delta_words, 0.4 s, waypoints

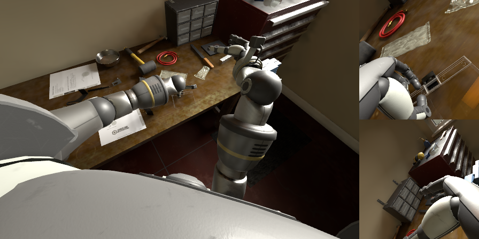R 125 234 392, -66 13 74, 76 9 65, 81, tips 13 -10 103, 18 89 104, 3 90 105, -11 90 102, -24 88 86. L -9 593 499, 8 100 -2, 23 -4 -97, 4, tips 15 -29 90, 16 -52 92, 5 -38 53, -9 -35 47, -18 -35 43. Camera 600, 0 87 50, 100 0 0

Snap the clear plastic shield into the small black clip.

R right 0 L left 1 up 1 near 1 tipnear 1 ccw 2 close 4t501491496i501509496m500500500r500500500l500500500
